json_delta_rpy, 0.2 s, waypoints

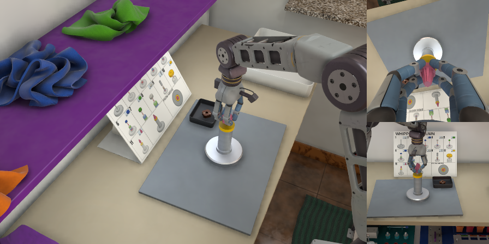R 691 -404 1028, -1 1 -100, 42 91 0, 6, tips 19 -11 145, 18 11 145, -18 11 145, -18 -12 145. Base. Camera 669 422 1821, 14 -69 -71, -98 -19 -1

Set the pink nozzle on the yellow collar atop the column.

{"arm": {"position": {"x": -0.1, "y": 0.0, "z": -4.5}, "rotation": {"roll": 0.0, "pitch": 0.0, "yaw": 8.0}, "grip": 0.00, "thumb": {"thumb_x": -0.9, "thumb_y": 7.2, "thumb_z": -3.3}, "index": {"index_x": 0.0, "index_y": -13.1, "index_z": -5.6}, "middle": {"middle_x": 0.0, "middle_y": -12.0, "middle_z": -5.0}, "ring": {"ring_x": 0.0, "ring_y": 13.6, "ring_z": -5.5}}, "base": {"forward": 0.0, "left": 0.1, "turn_left": 0.0}}
